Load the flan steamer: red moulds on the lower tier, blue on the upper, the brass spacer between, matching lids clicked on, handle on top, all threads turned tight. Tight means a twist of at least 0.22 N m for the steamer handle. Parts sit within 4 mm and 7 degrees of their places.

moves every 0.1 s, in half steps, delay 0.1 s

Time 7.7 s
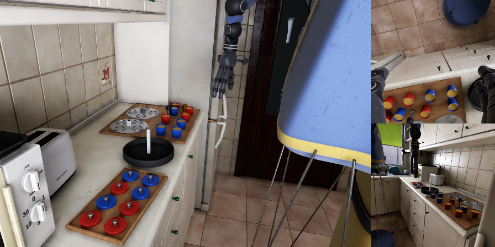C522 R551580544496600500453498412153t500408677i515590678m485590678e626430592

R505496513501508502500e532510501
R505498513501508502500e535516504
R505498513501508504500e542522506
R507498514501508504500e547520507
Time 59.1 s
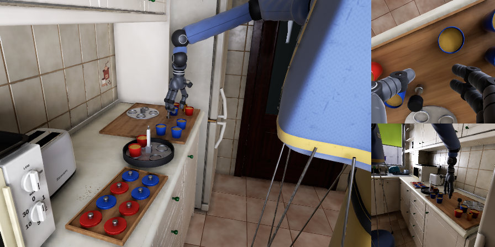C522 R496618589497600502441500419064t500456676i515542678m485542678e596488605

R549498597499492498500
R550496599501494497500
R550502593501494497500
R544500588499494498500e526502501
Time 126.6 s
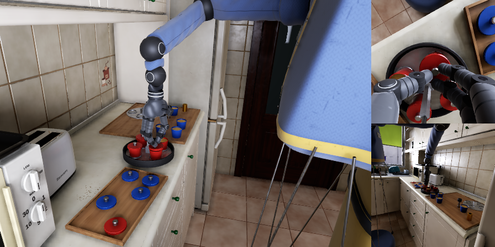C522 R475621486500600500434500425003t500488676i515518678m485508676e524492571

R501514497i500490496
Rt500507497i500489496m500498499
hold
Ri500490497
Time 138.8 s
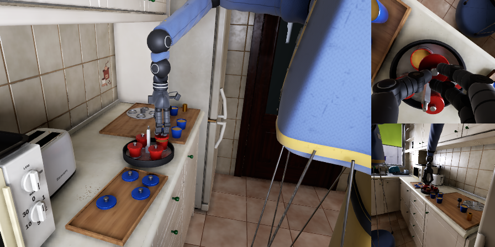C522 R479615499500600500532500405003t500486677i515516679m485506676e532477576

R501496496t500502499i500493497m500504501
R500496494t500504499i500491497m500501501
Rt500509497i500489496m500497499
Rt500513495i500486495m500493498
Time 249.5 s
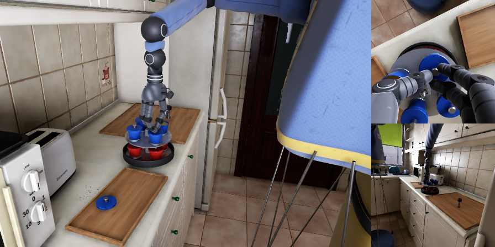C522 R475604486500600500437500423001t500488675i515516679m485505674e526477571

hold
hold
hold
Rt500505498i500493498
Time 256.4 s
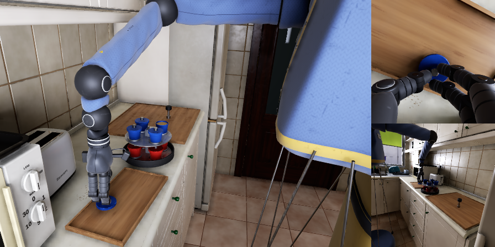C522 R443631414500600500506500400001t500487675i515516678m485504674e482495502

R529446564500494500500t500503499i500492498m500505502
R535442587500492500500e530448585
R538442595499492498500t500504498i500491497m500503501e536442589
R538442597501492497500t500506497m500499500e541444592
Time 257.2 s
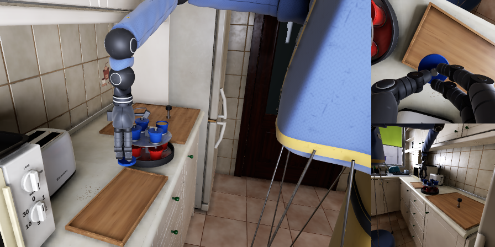C522 R456610448499600500516500401002t500486676i515516678m485506675e498473537

R539442592501490497500t500510496m500498499e563454584
R537444593501492497500i500486495e569452582
R539444592501492497500e572456577
R537442593502492499500e578458576
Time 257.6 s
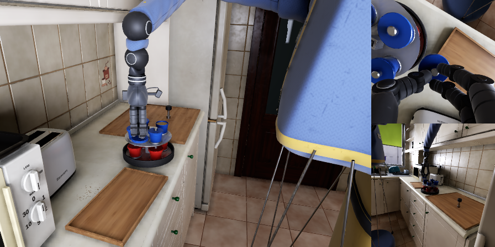C522 R464598468499600500522500403001t500487676i515516678m485504674e513463555

R536442591500492500500e580462571
R539448592499490498500e587466571
R539458592501490497500e585470567
R533496582502490499500
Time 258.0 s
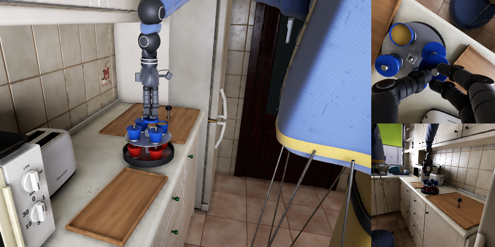C522 R472587488499600499529500404001t500487676i515516678m485504674e531455570

R524532563502490499500t500508497i500487495m500501501
R514548533502492499500t500506498i500488496
R503538509502496499500t500502499i500491497m500505502
R501520496t500504499m500503502
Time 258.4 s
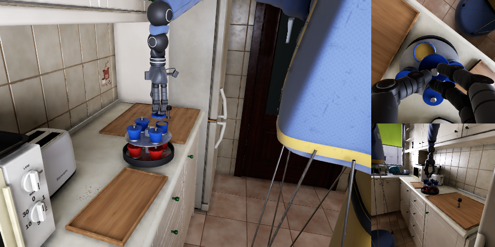C522 R476593500499600500535500406002t500486676i515515678m485505675e536460575

Rt500504499i500492497m500503502
hold
hold
hold
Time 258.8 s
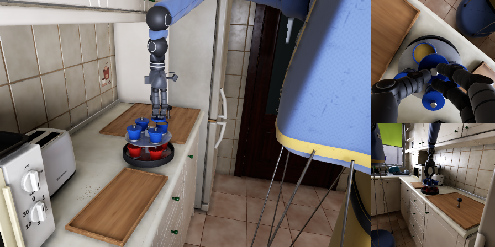C522 R476595499500600500535500406004t500485677i515515678m485508677e535460575

Rt500504498i500493497
R503500503m500501500
R507500514i500494498
R513508525e524506519
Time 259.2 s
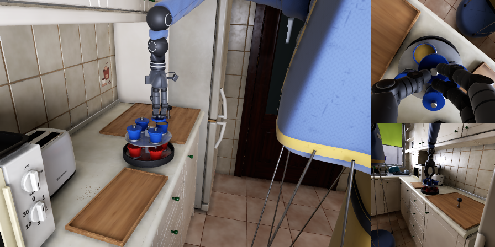C522 R477596501500600500535500406005t500485676i515515678m485509677e537461576

R516520533500498500500i500493497m500500499e524512519
R514528527
R507528513
R503524501t500505498
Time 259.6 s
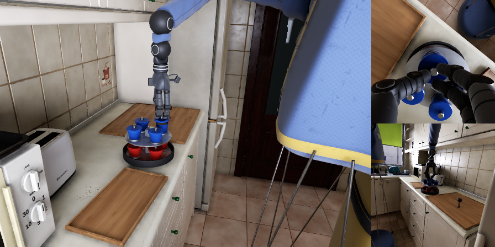C522 R479600507500600500536500407005t500485676i515515678m485508676e540463579

R501520496
R501512496
Ri500492497m500499500
Rt500506498i500491497m500498500
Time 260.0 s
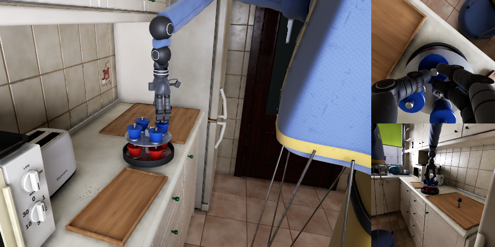C522 R479604507500600500536500407005t500485676i515515678m485508676e539465579

Rt500508497i500490496m500497499
Rt500509497i500489496m500497499
R501504496t500511496i500487496m500496499
R501510496i500487495
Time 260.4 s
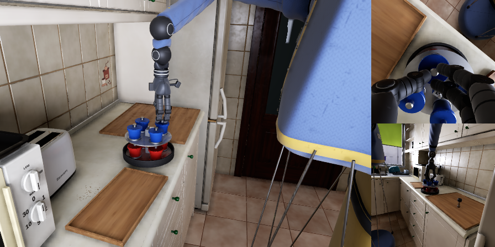C522 R479604507500600500536500407002t500486676i515515678m485505675e539465579

R501518496m500497499
R499522496
R499528496t500512495i500488496
R499532496
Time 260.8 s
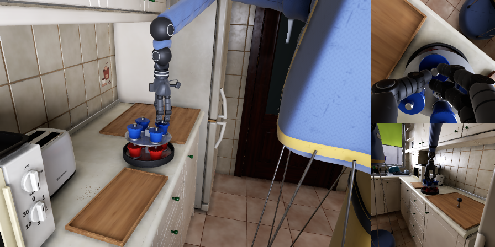C522 R479605507499600501536501407000t500487675i515516677m485503674e539466579

R499534496
hold
hold
hold
R500528494
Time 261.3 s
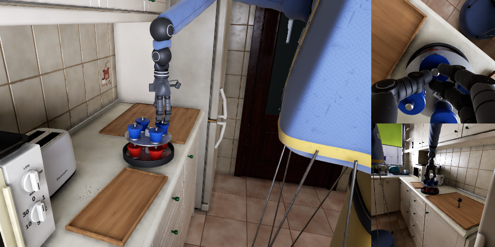C522 R479605507499600501536501407000t500487675i515517677m485503674e539467579

R500518494
R500508494e500500500
R500500494e503498501
R500496494
R502494495
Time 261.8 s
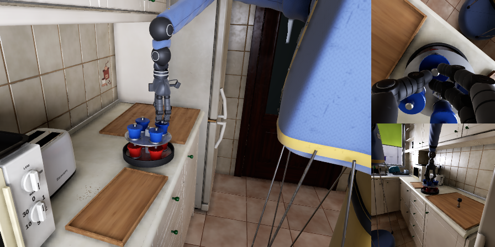C522 R479604507500600500536500407000t500487675i515516677m485503674e539466579

R502494495
hold
Rt500509496i500488496m500501500
Rt500505498i500491498m500504502
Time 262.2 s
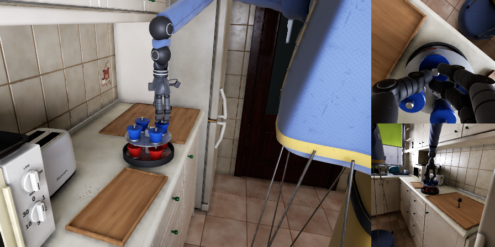C522 R479604506500600500536500407000t500487675i515516678m485503674e539465579

R501498497t500503499i500492498m500505502
hold
R500498500t500505498i500493498
R498498501
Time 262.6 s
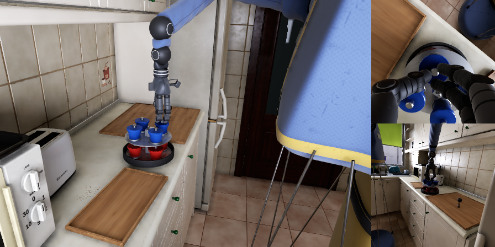C522 R479604507500600500536500407003t500486676i515516678m485507676e539465579

hold
R500498500
R501498497
hold
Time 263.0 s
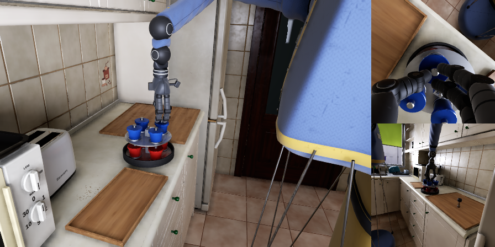C522 R478603507500600500536500407004t500486676i515516678m485507676e539465579

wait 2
Rt500503499i500496499
Rt500499500i500499500
Rt500498500i500502500m500502500
Rt500497500i500503500m500503500
Rt500496500i500504500m500505500
Rt500492500i500508500m500511501
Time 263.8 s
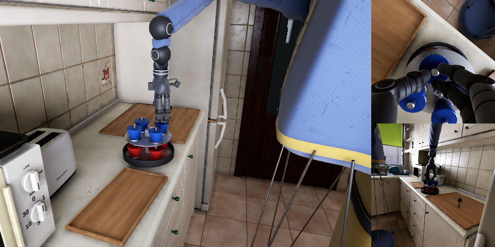C522 R478603507500600500536500407008t500483676i515518678m485509676e539465579

Rt500485500i500518499m500520501
Rt500484500i500522499m500520501
Rt500485500i500521499m500515501
Rt500494500i500507500
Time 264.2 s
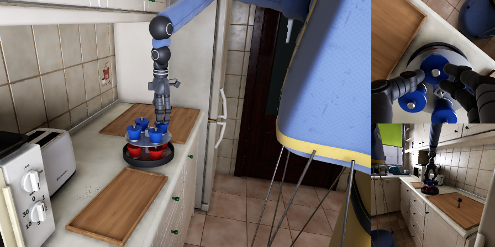C522 R478604507500600500536500407041t500468676i515535677m485528677e539465579

Ri500497501
Ri500493501m500503501
Rt500501500m500503501
Ri500497500m500503501
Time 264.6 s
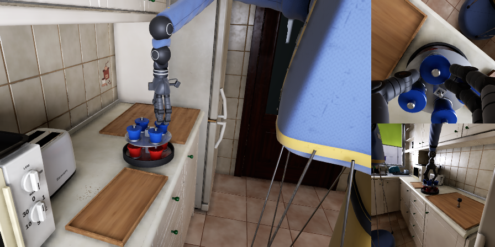C522 R478603507500600500536500407047t500464676i515536678m485532678e539465579

Ri500497500
Rm500500499
R501488497i500497500m500499500
R501472497
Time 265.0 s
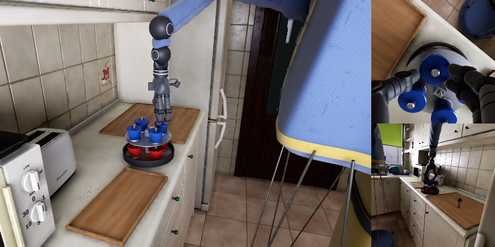C522 R479603507500600500536500407047t500465676i515535678m485534678e539465579

R506462511500496500500
R511460532500490500500i500500499
R517470549500482500500i500501500e549480525
R520484557500470500500i500501500e549486525
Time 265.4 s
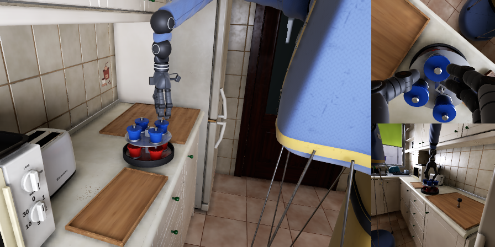C522 R480596513499600500542500409046t500465676i515533678m485533678e547460583

R519500561502464499500e548498528
R519508565502462499500e551512531
R521512571502462499500e563534541
R525512576500462500500e567538540
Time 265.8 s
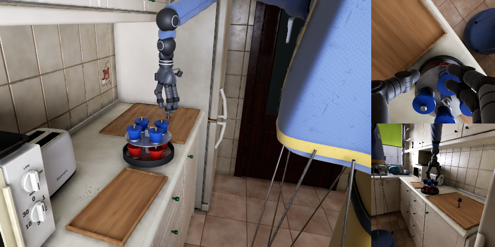C522 R484597525500600500563500422046t500465676i515533678m485533678e558462589

R525514578502462499500e563528535
R523514577502460499500e556516527
R520514574502460499500e556524527
R516512575502462499500e559540530
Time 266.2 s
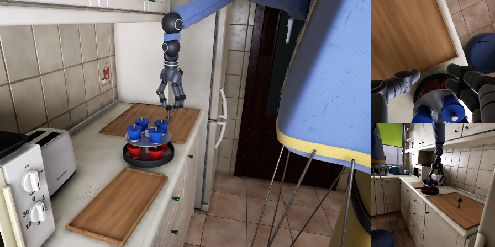C522 R488600542500600500582500443046t500465676i515533678m485533678e570467596

R512514576502462499500e551536524
R506514578503462501500e539514514
R500514578501462502500e531510510
R495512576500460500500e527526512
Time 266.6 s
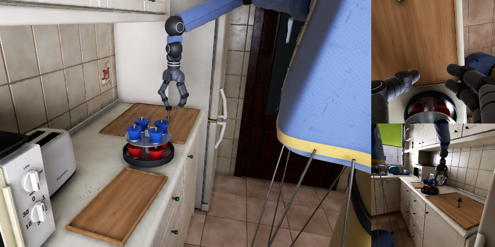C522 R490604559500600500595500468046t500465676i515533678m485533678e579471599

R491510577502462499500e523532511
R489514576502462499500
R483512578503462501500
R482512576503460501500
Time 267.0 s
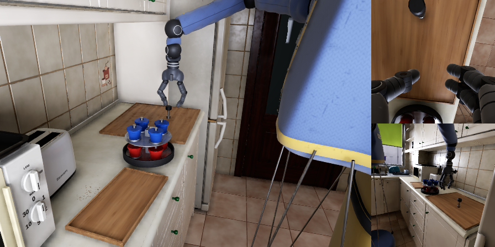C522 R487607578500600499600500499046t500465676i515533678m485533678e582475601

R483512578503460501500e496516501
R485510577503462501500e494528502
R486512575500464500500e492526501
R487510570500464500500
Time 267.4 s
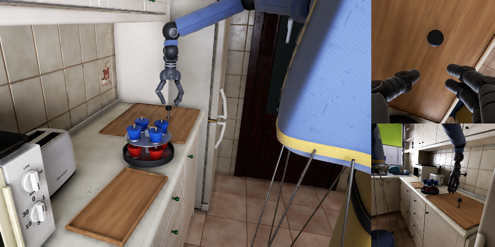C522 R483611594500600499596500526046t500465676i515533678m485533678e581478601

R486508558503470501500
R490502537503480501500
R494500519503488501500
R498496507
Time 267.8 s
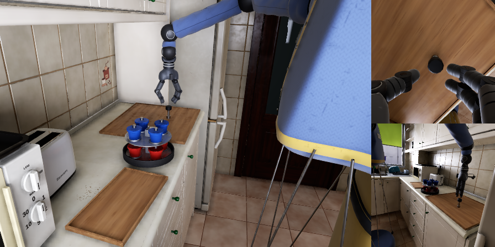C522 R480613604500600500591500542046t500465676i515533678m485533678e579479600

hold
hold
hold
R502510495
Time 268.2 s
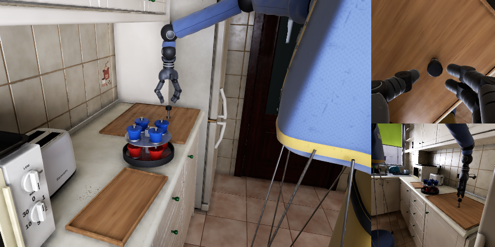C522 R481612604500600500591500542046t500465676i515533678m485533678e579479600

R504526494500502500500
R504538494
R503542497
R503536497
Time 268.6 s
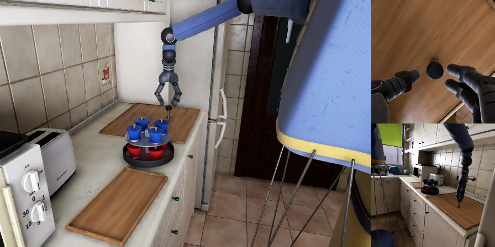C522 R481620604500600500591500542046t500465676i515533678m485533678e578483600

R503524497
hold
R501498497
hold
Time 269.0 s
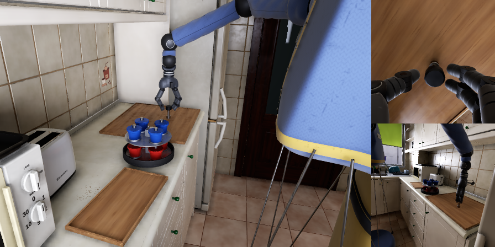C522 R481624604500600500591500542046t500465676i515533678m485533678e577485600

hold
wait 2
Rt500505500i500495500m500494500
hold
Ri500495500m500494500
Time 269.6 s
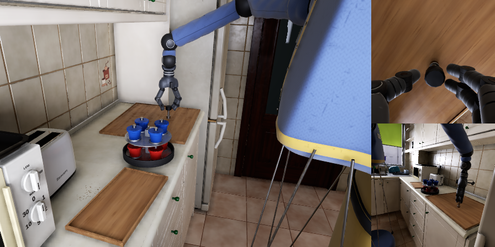C522 R481624604500600500591500542040t500468676i515530678m485530678e577485600

Rt500505500i500495500m500494499
Ri500495500m500494500
Rt500504500i500495500m500494500
Rt500504500i500495500m500495500
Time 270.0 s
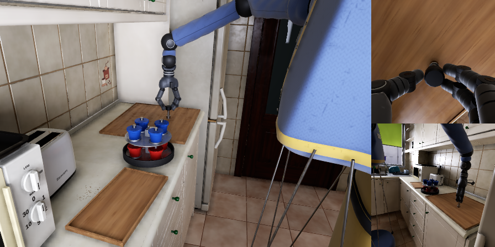C522 R481624604500600500591500542029t500473676i515525678m485523678e577485600

Rt500499500i500495500m500498500
Rt500503499i500498499m500497499
Rt500507498i500496498m500494498
Rt500513496i500493497m500492497
Rm500492497
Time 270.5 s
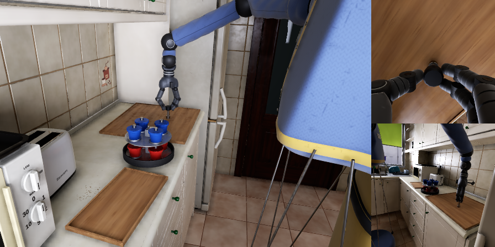C522 R481624604500600500591500542027t500473676i515523678m485522678e577485600

Rt500512496i500492497m500491497
hold
hold
hold
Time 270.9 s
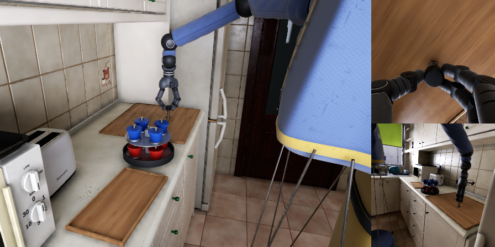C522 R481624604500600500591500542026t500474676i515523677m485522678e577485600

hold
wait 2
R501480496
R502464489500498500500
R505454466500488500500
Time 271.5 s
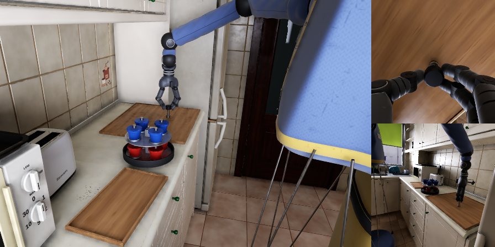C522 R481619603500600500590500543026t500474676i515523677m485522678e578483600

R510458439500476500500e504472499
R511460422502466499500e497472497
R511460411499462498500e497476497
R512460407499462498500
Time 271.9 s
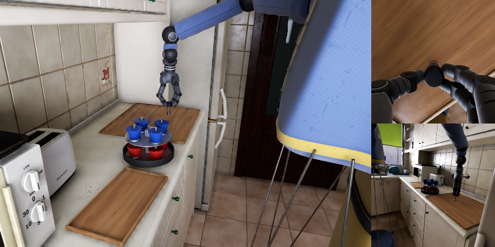C522 R483612589500600501580500561026t500474676i515523677m485522678e580477600

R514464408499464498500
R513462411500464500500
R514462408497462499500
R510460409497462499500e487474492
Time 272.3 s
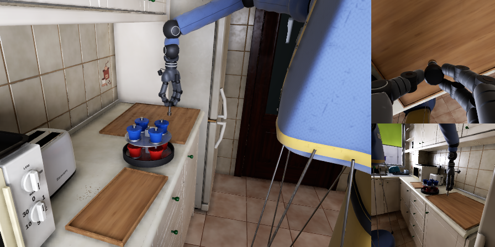C522 R486604568500600501558500582010t500484673i515517675m485515676e580472600

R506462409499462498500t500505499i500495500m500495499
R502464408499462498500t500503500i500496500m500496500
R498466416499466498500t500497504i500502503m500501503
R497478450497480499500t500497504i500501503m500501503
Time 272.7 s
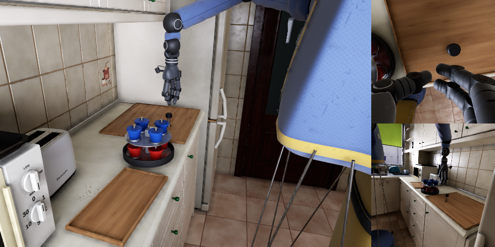C522 R487598553500600501537499593004t500486673i515514676m485512676e574467597

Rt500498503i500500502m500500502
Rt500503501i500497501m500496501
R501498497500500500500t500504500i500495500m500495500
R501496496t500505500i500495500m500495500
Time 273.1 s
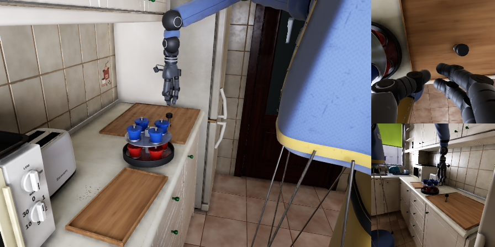C522 R486597551500600500534500594002t500486676i515513678m485510678e573466597

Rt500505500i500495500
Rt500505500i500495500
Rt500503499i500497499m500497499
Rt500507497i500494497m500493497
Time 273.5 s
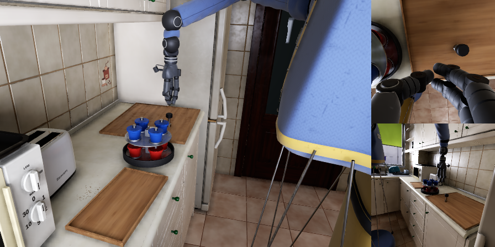C522 R486597551500600500534500594000t500491676i515508678m485507678e573466597

Rt500511495i500491496m500490496
Rt500509496i500493497m500492497
Rt500503499i500498500m500497499
R501496502t500499500i500502501m500501500
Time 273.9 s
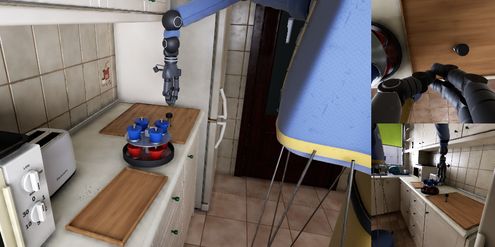C522 R486597551500600500534500594000t500493675i515505677m485505677e573466597

R500496513500498500500t500487501i500513501m500513501
R498512537500494500500t500476501i500523501m500522501
R495536559500492500500t500474501i500525501m500527501
R496556573500490500500
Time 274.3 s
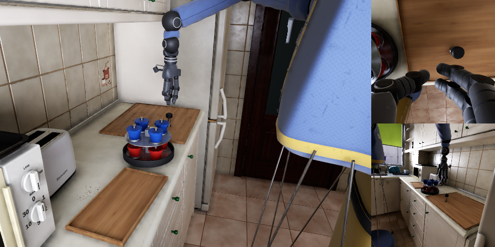C522 R486600558500600500531500595028t500473677i515524678m485523678e575468598

R495562576501490502500e518562515
R497550563501492502500e517556513
R500534542501494502500
R499514522
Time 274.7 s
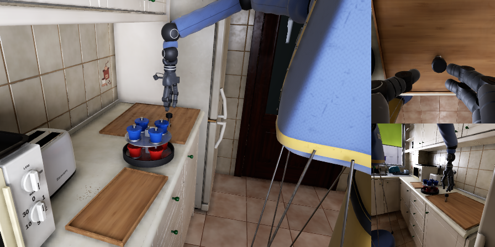C522 R484612572500600499525501597046t500465677i515533678m485534679e578477600

hold
R501498497
hold
hold
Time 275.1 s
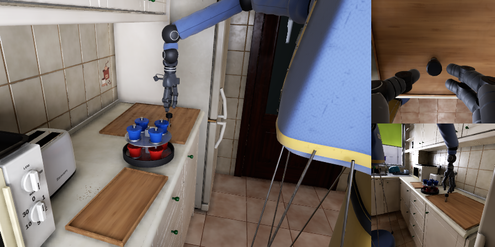C522 R484612573500600500525500597046t500465677i515533678m485534679e578478600

hold
hold
R501498497
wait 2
R501498497
R501510497502500499500
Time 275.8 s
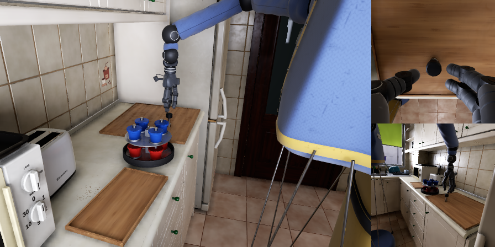C522 R484613573500600500525500597046t500465677i515533678m485534679e578478600

R501524496
R501538496
R501542497
R503534497
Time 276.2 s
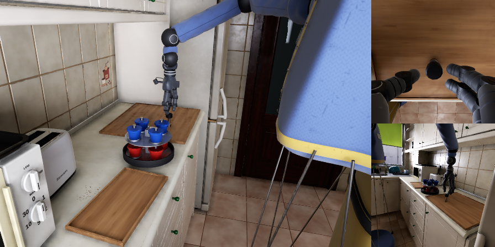C522 R484620573500600500525500597046t500465677i515533678m485534679e576482599

R502522495500498500500
R502508495
hold
R501496497
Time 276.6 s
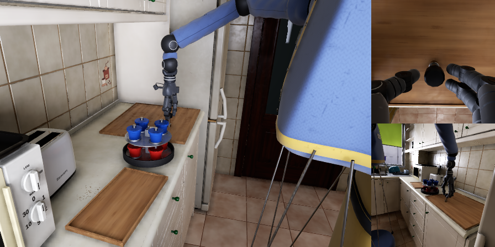C522 R484624573500600500524500597046t500465677i515533678m485534679e575483599

hold
Rt500504500i500495500m500495500
Rt500505500i500494500m500494500
Rt500505500m500494500
Rt500505500i500494500m500494500
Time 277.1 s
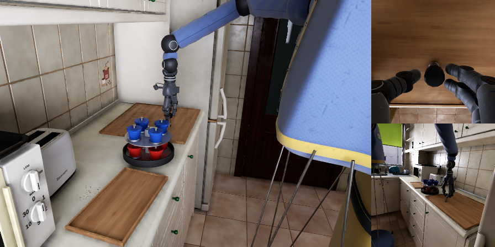C522 R484624573500600500524500597037t500469677i515528678m485529679e575484599

Rt500505500i500494500m500494500
Rt500505500i500494500m500494500
Rt500505500i500494500m500494500
Rt500501499i500498499m500498499
